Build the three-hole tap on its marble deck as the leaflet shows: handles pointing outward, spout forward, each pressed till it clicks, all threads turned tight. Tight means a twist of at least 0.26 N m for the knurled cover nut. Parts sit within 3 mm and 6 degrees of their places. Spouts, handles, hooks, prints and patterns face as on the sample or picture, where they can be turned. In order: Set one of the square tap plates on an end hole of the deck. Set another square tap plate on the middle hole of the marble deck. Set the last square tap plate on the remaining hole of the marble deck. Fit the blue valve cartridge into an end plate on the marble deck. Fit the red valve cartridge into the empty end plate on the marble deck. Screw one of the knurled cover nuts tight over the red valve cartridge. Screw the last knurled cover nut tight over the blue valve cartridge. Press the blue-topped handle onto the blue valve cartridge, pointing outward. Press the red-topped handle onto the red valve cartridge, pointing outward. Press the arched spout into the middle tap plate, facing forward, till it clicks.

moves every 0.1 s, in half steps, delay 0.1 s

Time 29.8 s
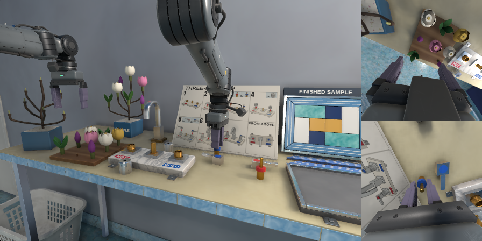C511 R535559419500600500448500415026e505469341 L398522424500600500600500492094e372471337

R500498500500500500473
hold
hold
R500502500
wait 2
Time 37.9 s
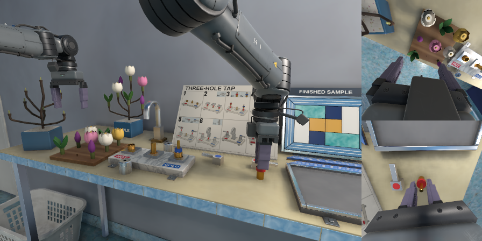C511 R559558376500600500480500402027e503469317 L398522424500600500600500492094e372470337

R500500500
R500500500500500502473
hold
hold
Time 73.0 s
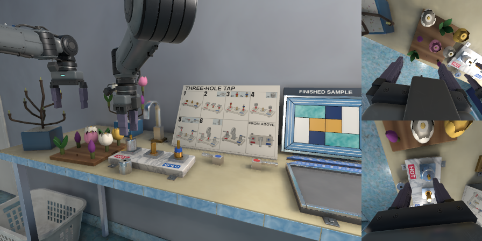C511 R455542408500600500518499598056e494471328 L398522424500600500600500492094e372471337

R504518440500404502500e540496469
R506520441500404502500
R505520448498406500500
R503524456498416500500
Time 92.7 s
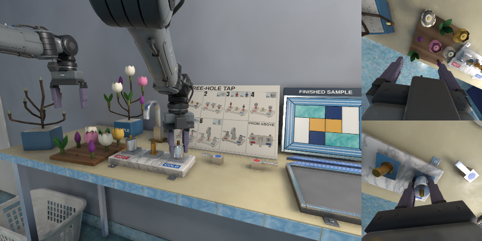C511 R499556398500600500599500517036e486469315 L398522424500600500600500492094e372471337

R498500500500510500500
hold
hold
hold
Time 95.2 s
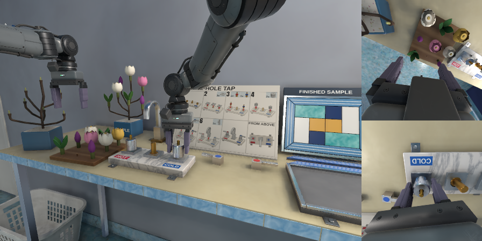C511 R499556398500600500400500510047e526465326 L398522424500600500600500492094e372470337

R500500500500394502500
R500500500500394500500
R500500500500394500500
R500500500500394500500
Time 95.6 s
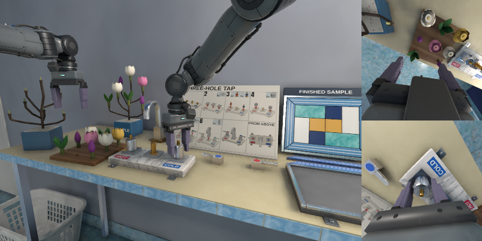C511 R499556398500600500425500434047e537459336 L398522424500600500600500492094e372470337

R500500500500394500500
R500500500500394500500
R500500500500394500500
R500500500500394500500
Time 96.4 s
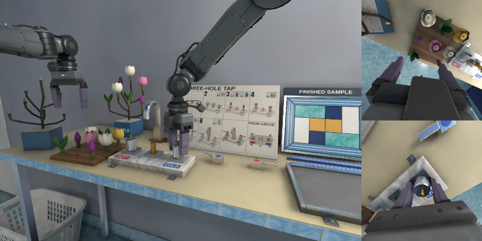C511 R499556398500600500570500429047e547448352 L398522424500600500600500492094e372470337

R502500500500416500500
R500500500500442500479
R500500498500468500500
hold
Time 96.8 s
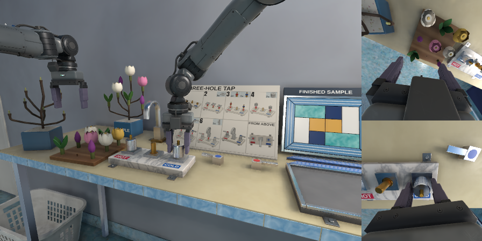C511 R499556398500600500599500484047e549444358 L398522424500600500600500492094e372470337

R500500500
hold
hold
hold
hold
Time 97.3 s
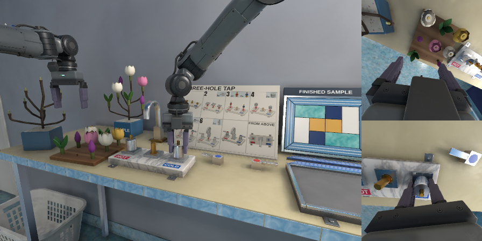C511 R499556398500600500599500489037e549444358 L398522424500600500600500492094e372470337

R500500500500524500500
R500500500500550500500
R500500500500576500500
R498500500500594500500
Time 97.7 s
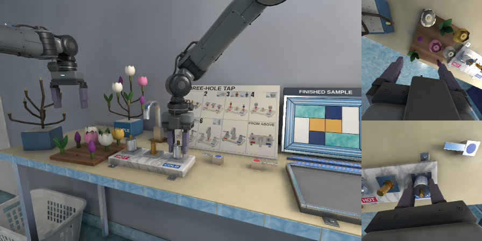C511 R499556398500600500593500464037e548445357 L398522424500600500600500492094e372470337

R500500500500602500500
R500500500500604500500
R500500500500604500500
R500500500500604500500
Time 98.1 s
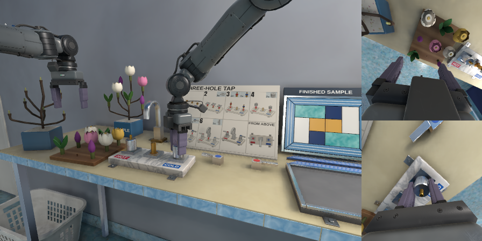C511 R499556398500600500541500409037e546450350 L398522424500600500600500492094e372470337

R500500500500602500500
R500500500500602500500
R500500500500604500500
R500500500500604500500
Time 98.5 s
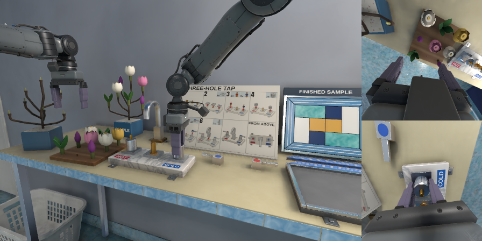C511 R499556398500600500464500407037e542455342 L398522424500600500600500492094e372470337

R500500500500604500500
R500500500500602500500
R498500500500602500500
R498500500500604500500
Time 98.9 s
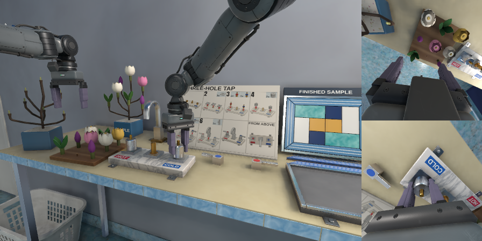C511 R499556398500600500408500460037e535460334 L398522424500600500600500492094e372470337

R498500500500604500500
R498500500500602500500
R498500500500602500500
R498500500500604500500
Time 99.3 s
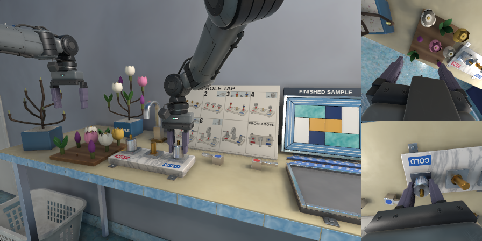C511 R499556398500600500407500537037e523466325 L398522424500600500600500492094e372470337

R498500500500604500500
R498500500500602500500
R498500500500602500500
R498500500500604500500
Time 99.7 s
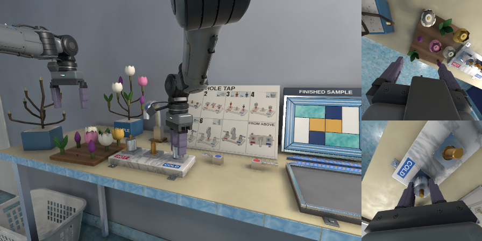C511 R499556398500600500461500592037e510468317 L398522424500600500600500492094e372470337

R498500500500604500500e456504487
R498500500500602500500
R498500500500602500500
R498500500500600500500
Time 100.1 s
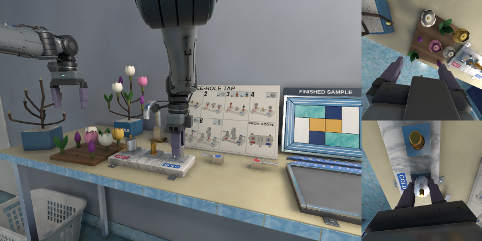C511 R499556398500600500538500592037e500469314 L398522424500600500600500492094e372471337

R498500500500586500500
R498500500500568500500
R498500500500548500500
R498500500500534500500
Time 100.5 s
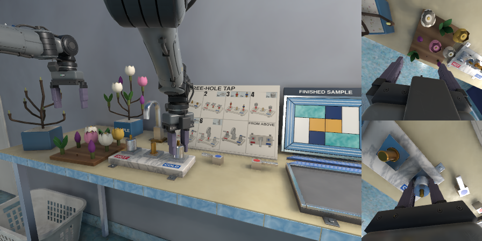C511 R499556398500600500584500555037e491469314 L398522424500600500600500492094e372471337

R498500500500526500500
R498500500500518500500e496500501
hold
R500500498500498500500
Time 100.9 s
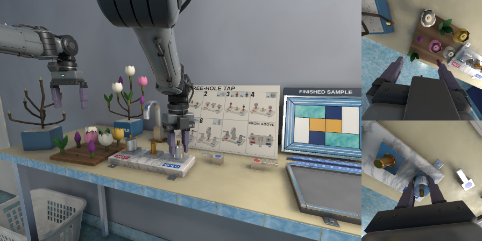C511 R499556398500600500591500542037e489469314 L398522424500600500600500492094e372471337

hold
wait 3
R500500500500498500513
hold
hold
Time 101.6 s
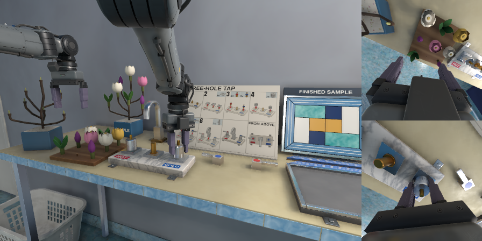C511 R499556398500600500591500542037e489469314 L398522424500600500600500492094e372471337

hold
hold
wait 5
R498498500
hold
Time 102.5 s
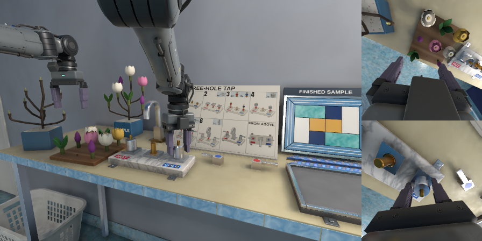C511 R499556398500600500590500543050e490469314 L398522424500600500600500492094e372471337

hold
R500484500
R502464502500498500497
R515446503500490500500
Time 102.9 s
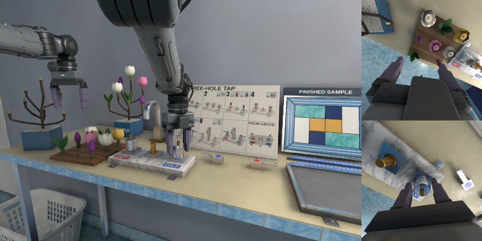C511 R499555398500600500590500543050e490469313 L398522424500600500600500492094e372471337

R534438505500482500500
R568460510498468500500
R596492517498456500500
R604516519500454500500
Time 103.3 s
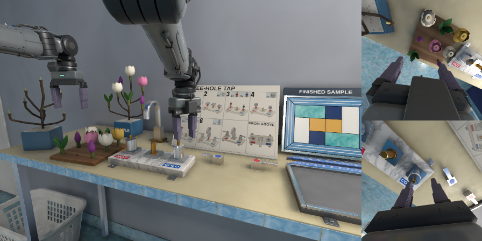C511 R507544399500600500583500556047e492469312 L398522424500600500600500492094e372471337

R597530516500458500500
R581542514500468500500
R564546511502480500500
R536542505502488500500
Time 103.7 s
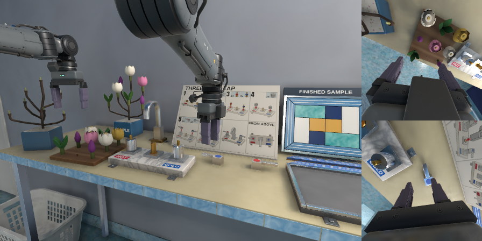C511 R528550403500600499562501579047e495470323 L398522424500600500600500492094e372471337

R515534501500492500500
R504522501
R500510502500498500500
R500504500
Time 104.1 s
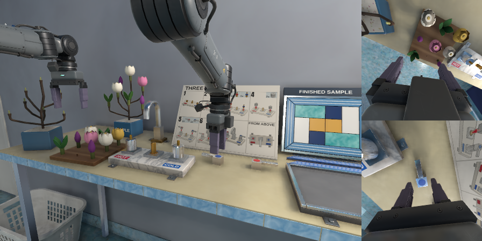C511 R533557404500600500556500583047e498471327 L398522424500600500600500492094e372471337

hold
hold
R502510500
R503522497
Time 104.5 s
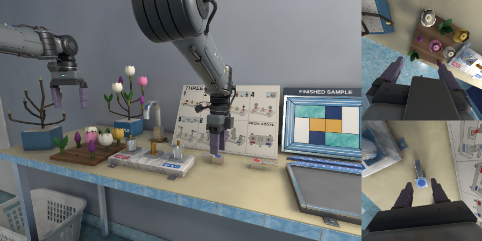C511 R533558404500600500556500583047e498471327 L398522424500600500600500492094e372471337

R503532497500498498500
R502536498e518498506
R502530498e514498507
R500520500e507500505
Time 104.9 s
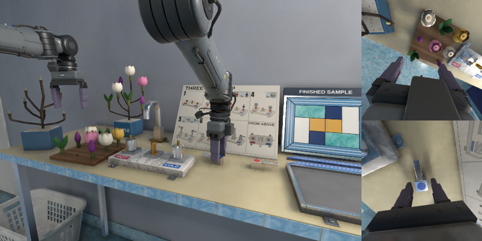C511 R534564403501600499555500583047e501470328 L398522424500600500600500492094e372471337

Re502500502
R500502500
R500500500500500500471
hold
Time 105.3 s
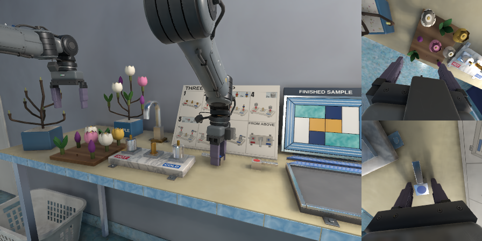C511 R534567403501600500555500583047e502470329 L398522424500600500600500492094e372471337

hold
hold
hold
hold
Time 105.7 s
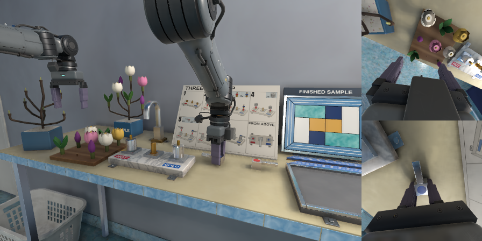C511 R533567403501600500555500583030e502470329 L398522424500600500600500492094e372471337

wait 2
R498486500500494500500
R494470499500484500500
R477458497500472502500
R460452494500458502500
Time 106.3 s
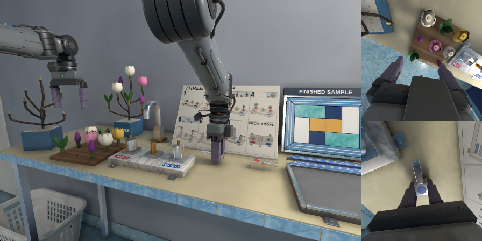C511 R533564403501600500550500586030e501470328 L398522424500600500600500492094e372471337

R462464494500432500500
R472478496500410500500
R481482498500402500500e536494488
R477480499500402500500e538494494
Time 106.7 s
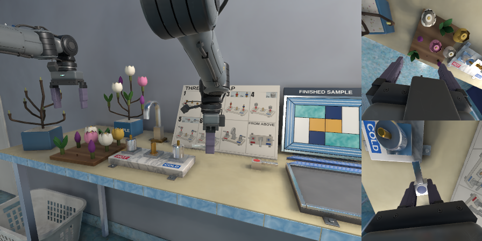C511 R525556402501600500503500600030e503470321 L398522424500600500600500492094e372471337

R472478496498402500500e532496497
R470478494498400502500e529496500
R468476494498400502500
R464472495498402500500
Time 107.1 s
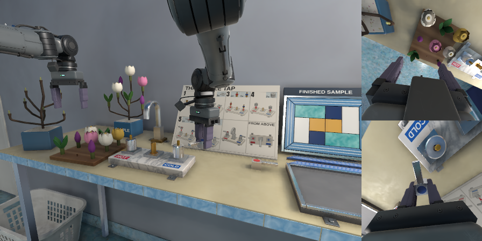C511 R519551401501600500434500575030e510469319 L398522424500600500600500492094e372471337

R462474496500402500500
R465476497500400500500
R471478496498400500500
R473480498498402500500
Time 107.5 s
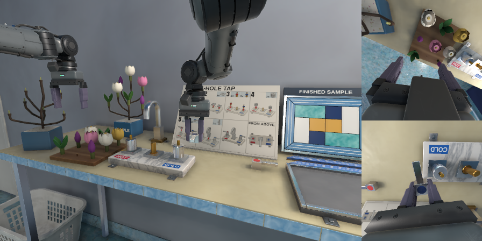C511 R511545400501600501400501508030e517467321 L398522424500600500600500492094e372471337

R475484497498402500500
R475486499498404500500
R471486496498414502500
R464486495500426502500
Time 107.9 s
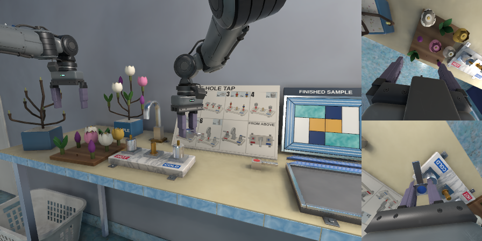C511 R506542399501600500422501437030e526465326 L398522424500600500600500492094e372471337

R468498494500442500500
R477510497500458500500
R490512500500474500500
R498506500500488500500
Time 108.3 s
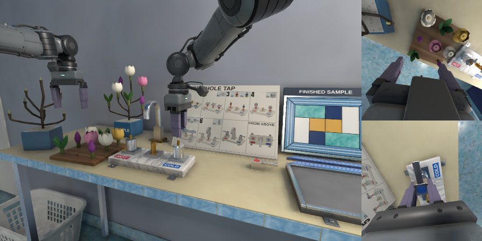C511 R499541398500600500458500409030e530463330 L398522424500600500600500492094e372471337

R500502500
hold
R500500500500500500500
R500500500
hold
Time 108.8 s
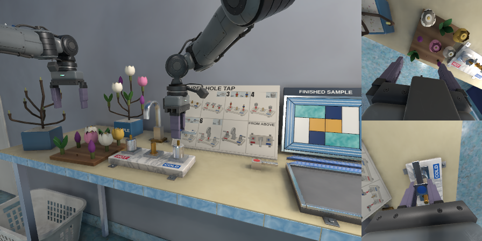C511 R499542398500600500464500407030e531463330 L398522424500600500600500492094e372471337

hold
R500506500
R500514502
R500516500
R500512500
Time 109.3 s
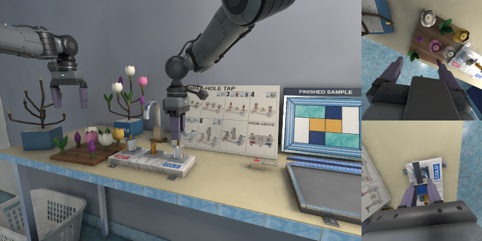C511 R499544398500600500464500407030e531462330 L398522424500600500600500492094e372471337

R500512500
R500512500
R502512498
R501514496
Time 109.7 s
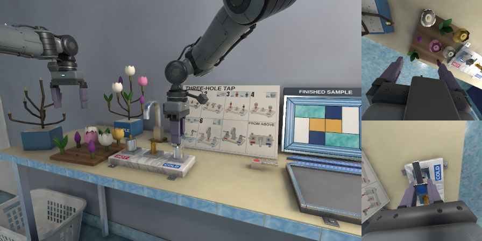C511 R499547398500600500464500407030e532462330 L398522424500600500600500492094e372471337

R499514494
R500518490
hold
hold
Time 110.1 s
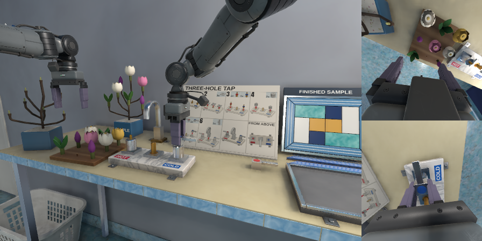C511 R499548398500600501464500407030e533462330 L398522424500600500600500492094e372470337

hold
R499522488
R499526486
R499528484
R499530484
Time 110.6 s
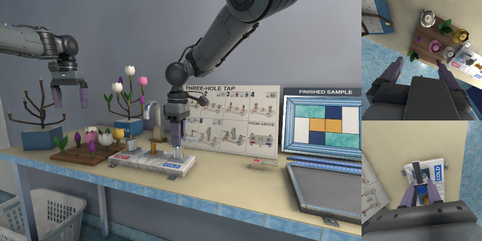C511 R499548398500600501464501407030e533462329 L398522424500600500600500492094e372470337

R498530482
hold
hold
R499520488
R499512494
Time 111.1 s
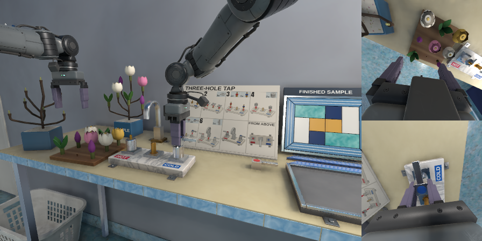C511 R499548398500600501464501407030e533462329 L398522424500600500600500492094e372471337

R499504496
R500498500
hold
hold
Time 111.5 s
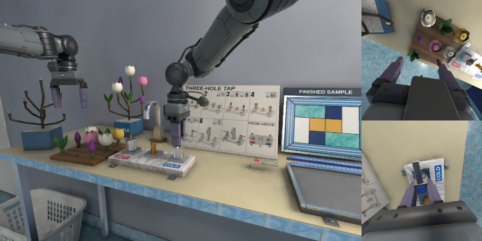C511 R499548398500600501464501407030e533462330 L398522424500600500600500492094e372471337

hold
R500498500498500500512
hold
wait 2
R500500500
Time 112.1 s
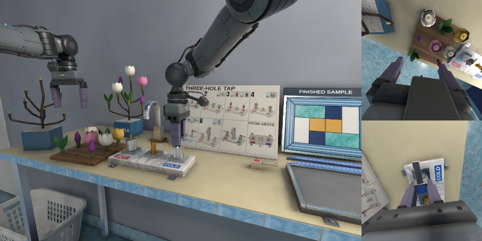C511 R499548398500600501464501407034e533462330 L398522424500600500600500492094e372471337

hold
hold
hold
R500482500
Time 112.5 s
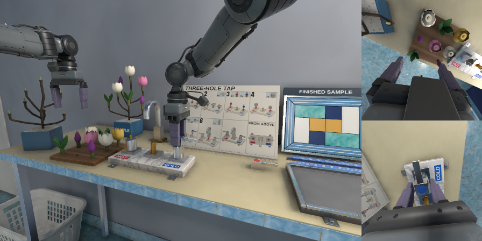C511 R499548398500600500463500407042e532462330 L398522424500600500600500492094e372471337

R504464499500500498506
R528458498
R556460496e535482503
R587478494e563464499
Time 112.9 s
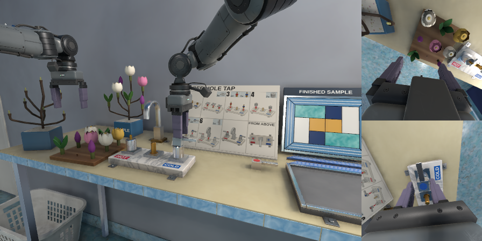C511 R503540398500600500463500407043e532462330 L398522424500600500600500492094e372471337

R607502496
R613518492
R611522493
R611520495
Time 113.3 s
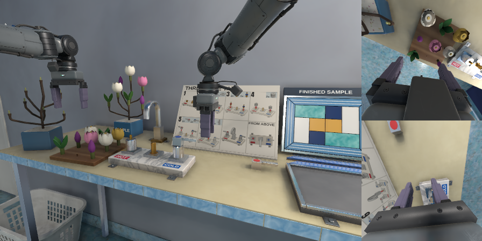C511 R526541397501600500463500407048e546454328 L398522424500600500600500492094e372471337

R613522494
R609526493
R599530493500498500500
R585538496
